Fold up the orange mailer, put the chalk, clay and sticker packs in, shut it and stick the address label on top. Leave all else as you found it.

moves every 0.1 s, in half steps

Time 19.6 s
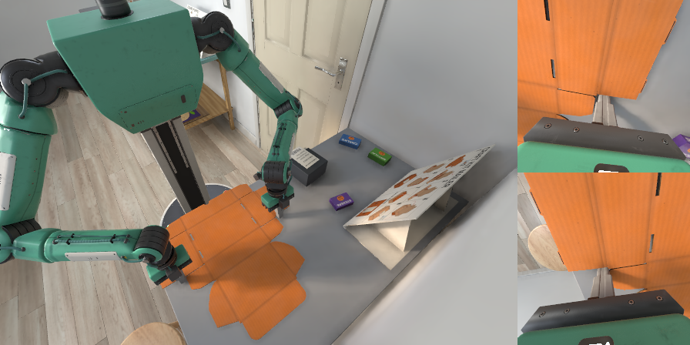C549 R428695310508599489581500559000e331634318 L510695367508599487581501558000e522644465

R502502498 L530510525
hold
hold
hold
R501478492502514500500 L500488500500500500540
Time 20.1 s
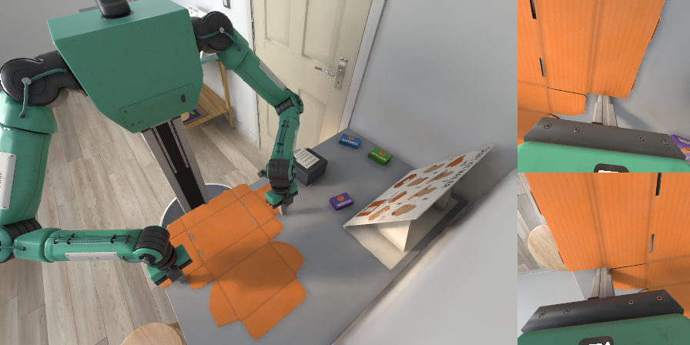C549 R428695310508599489580500559000e331634318 L513695369507599488581501558000e524643467

R502460484502530500500 L492468497500500500540
R501466486504552498500 L466462495500502500540
R499484490508570499500 L440472496502502500540
R499494492510578499500 L424482495502500500528
R501496490508580499500 L416490496502500500500
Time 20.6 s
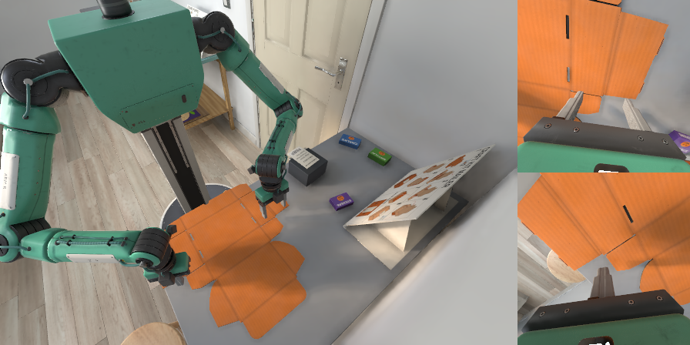C549 R429688306503600492599498511000e335638321 L502688368507599489581501558076e521645462

R501498492508580499500e522524520 L412496498504502500500
R503496492508580499500 L416500498
R501496492508580499500 L442514499502500502500
R503500494508576499500 L472530499
R506518499506556499500 L490532501
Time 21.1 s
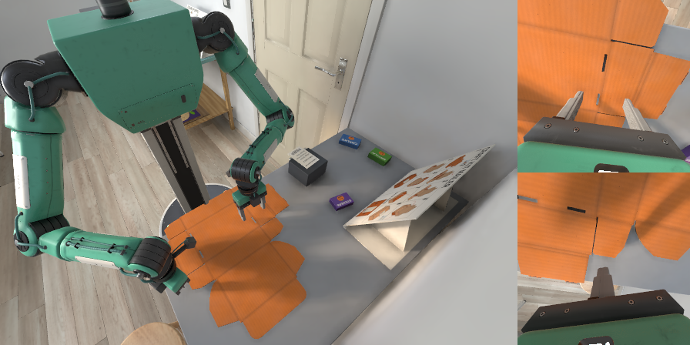C549 R429688303500600499580499440000e340645327 L485691367506599491582500558076e513651457

R508534501502534500500 L494526501
R504528502500516500500 L496520500
R500516502 L498516500
R500510500 L500520500498500500500
R500508500 L500526500
